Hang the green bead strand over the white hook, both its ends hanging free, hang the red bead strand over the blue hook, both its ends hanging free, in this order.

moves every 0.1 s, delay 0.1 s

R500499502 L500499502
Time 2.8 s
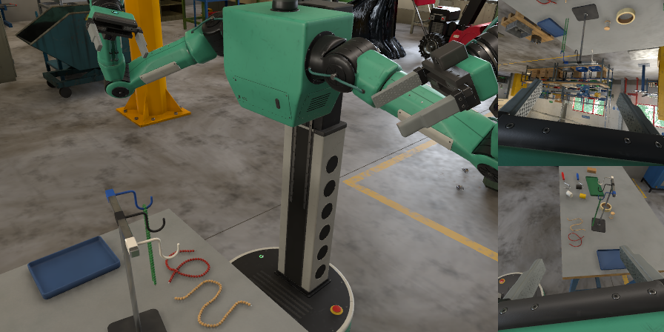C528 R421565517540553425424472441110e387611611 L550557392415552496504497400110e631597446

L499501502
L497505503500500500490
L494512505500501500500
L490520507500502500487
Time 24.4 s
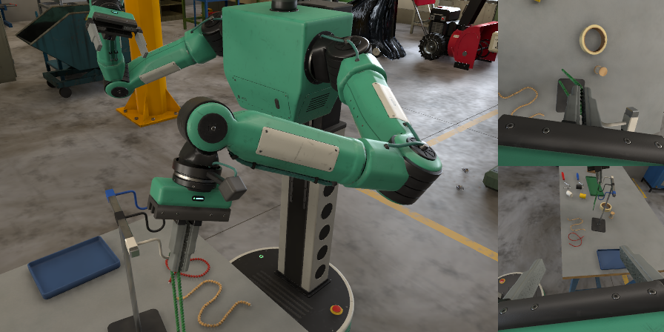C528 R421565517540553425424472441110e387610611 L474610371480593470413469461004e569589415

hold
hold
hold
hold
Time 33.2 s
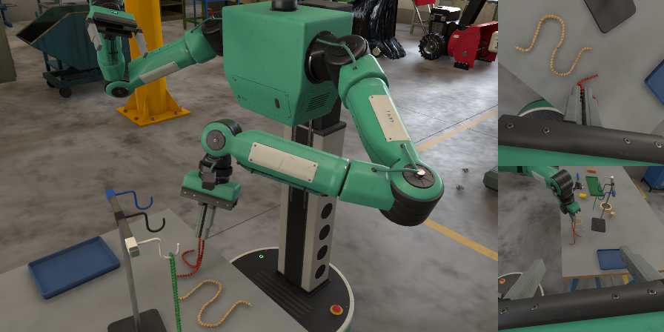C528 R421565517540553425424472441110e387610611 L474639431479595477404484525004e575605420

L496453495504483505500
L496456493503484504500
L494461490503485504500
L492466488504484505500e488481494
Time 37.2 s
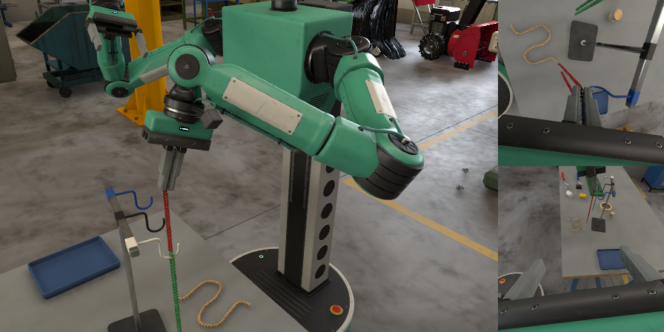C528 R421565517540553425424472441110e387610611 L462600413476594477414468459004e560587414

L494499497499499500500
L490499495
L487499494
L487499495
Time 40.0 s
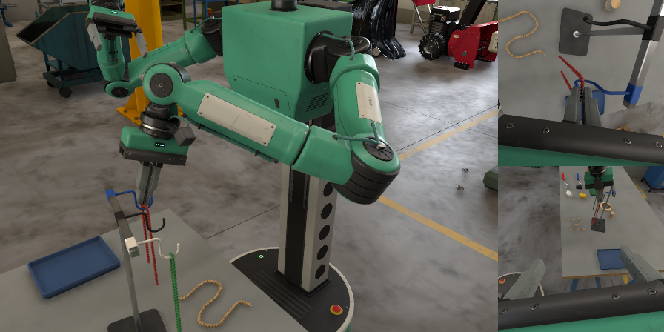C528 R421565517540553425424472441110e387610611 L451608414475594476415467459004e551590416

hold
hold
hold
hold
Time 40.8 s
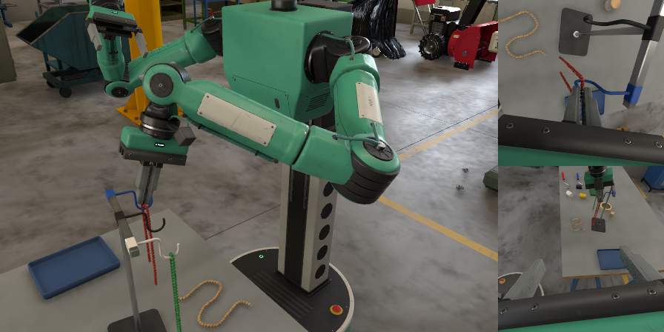C528 R421565517540553425424472441110e387610611 L451608414475594476415467459004e551590416

hold
hold
hold
hold
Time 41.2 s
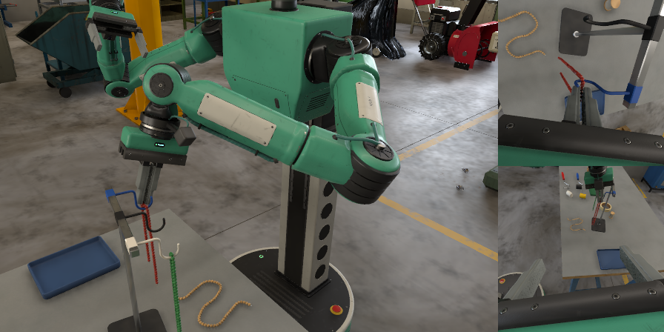C528 R421565517540553425424472441110e387610611 L451608414475594476415467459004e551590416

hold
hold
hold
hold
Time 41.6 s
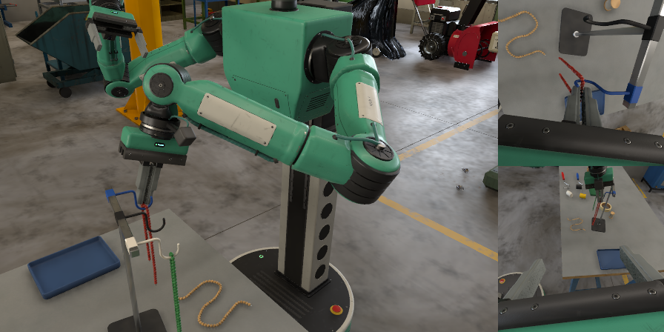C528 R421565517540553425424472441110e387610611 L451608414475594476415467459004e551590416

hold
hold
hold
hold
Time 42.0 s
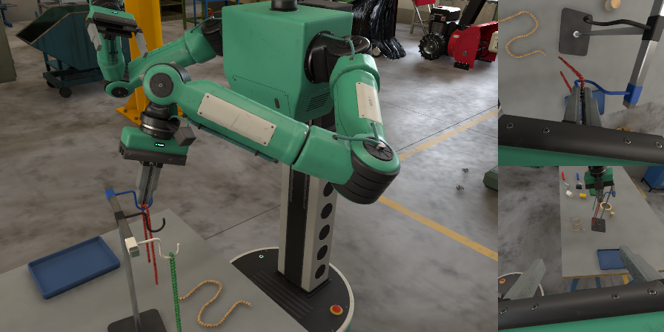C528 R421565517540553425424472441110e387610611 L451608414475594476415467459004e551590416

hold
hold
hold
L501499501500500500512
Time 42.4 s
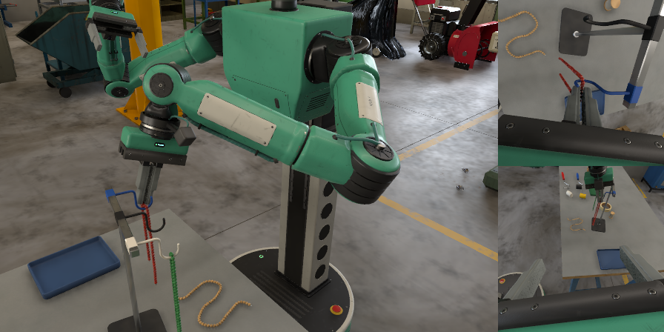C528 R421565517540553425424472441110e387610611 L451608414475594476415467459004e551590416

hold
hold
hold
L501497502
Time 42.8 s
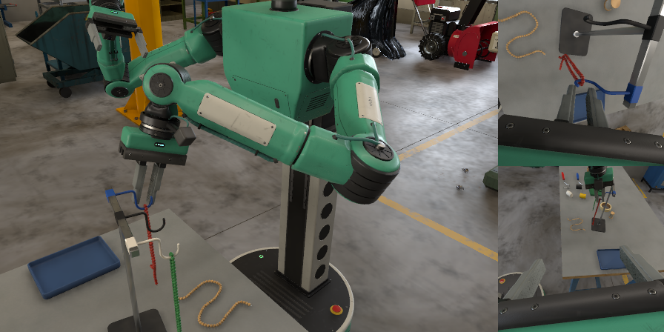C528 R421565517540553425424472441110e387610611 L451608414475594477415467459016e551590416

L502494504
L506489508500500500507
L512483512
L519479516500500500514e510485496
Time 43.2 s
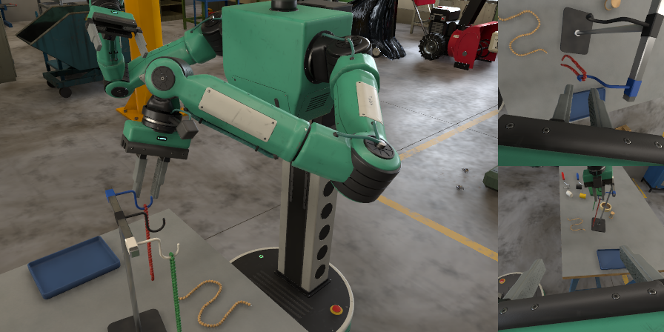C528 R421565517540553425424473441110e387610611 L453605416475594476415468459023e551589415

L525475520e518474494
L530474522500500500536e521470495
L533473521e522471497
L532475519500500500540e523475498
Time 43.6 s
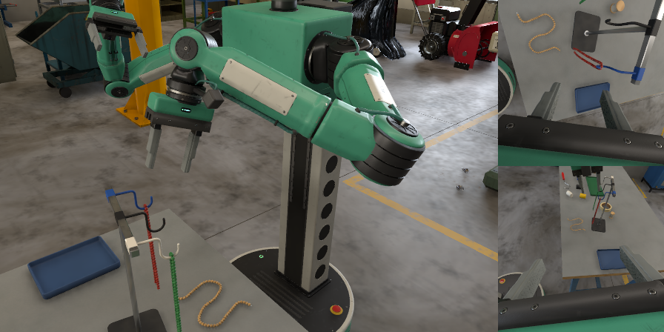C528 R421565517540553425424473441110e387610611 L463594425475594476415467459069e559579413

L529478515501500500528e522476499
L523483512501500499516e516483500
L516488508
L509493504
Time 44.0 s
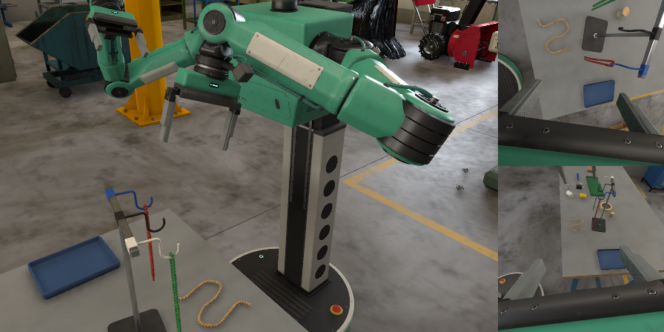C528 R421565517540553425424473441110e387611611 L475586431475594476415467459110e569569413

hold
L501499502
hold
hold
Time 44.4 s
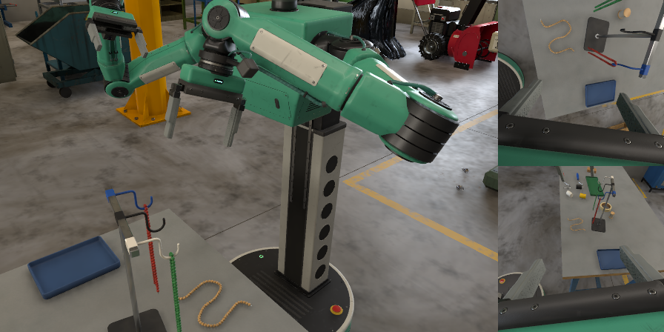C528 R421565517540553425424473441110e387610611 L476585431476594476415468459110e570569413

hold
hold
hold
hold
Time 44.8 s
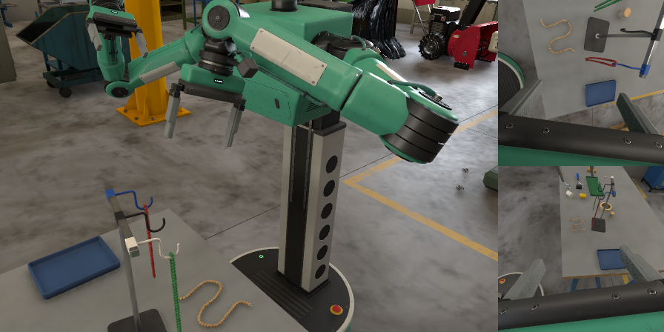C528 R421565517540553425424472441110e387610611 L476585431476594476415468459110e570569413

hold
hold
hold
hold
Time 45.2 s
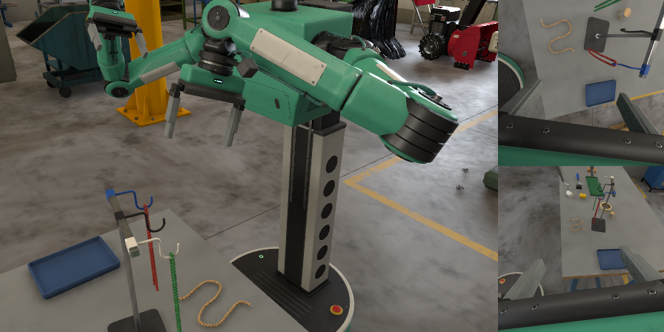C528 R421565517540553425424472441110e387610611 L476585431476594476415468459110e570569413

hold
hold
hold
hold
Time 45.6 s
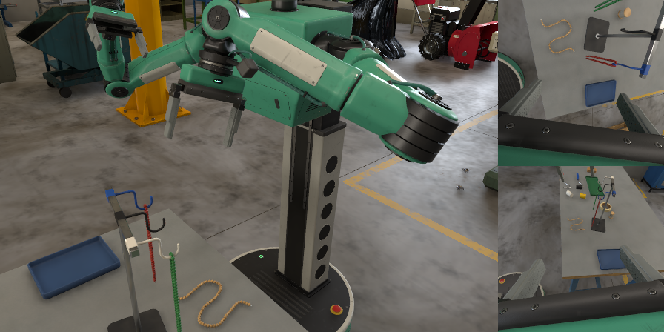C528 R421565517540553425424472441110e387610611 L476585431476594476415468459110e570569413

hold
hold
hold
hold
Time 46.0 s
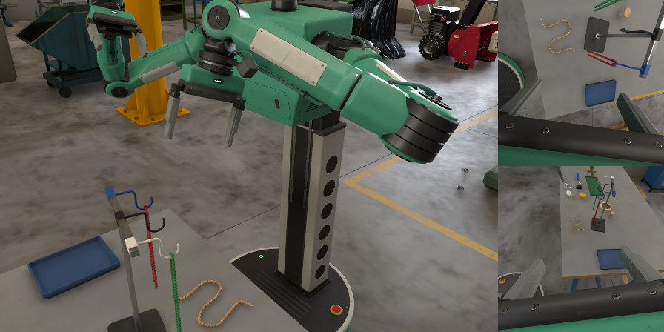C528 R421565517540553425424472441110e387610611 L476585431476594476415468459110e570569413

hold
hold
hold
hold
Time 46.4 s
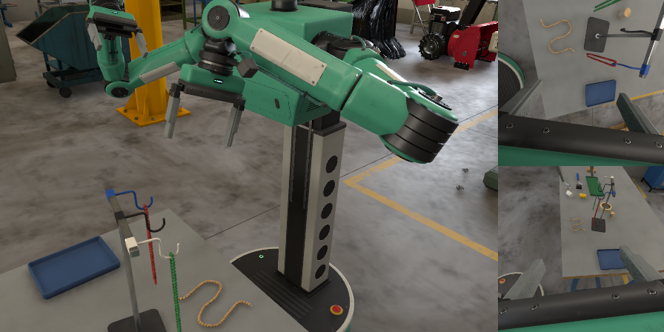C528 R421565517540553425424472441110e387610611 L476585431476594476415468459110e570569413

done
